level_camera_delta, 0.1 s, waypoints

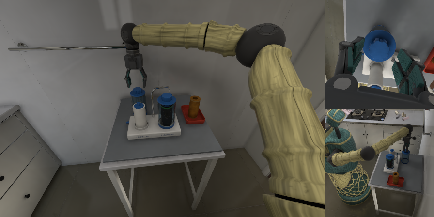R -141 289 639, 0 100 -1, 100 0 1, 70. Camera 508, 0 58 81, 100 0 0

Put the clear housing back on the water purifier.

R499520499500500500500
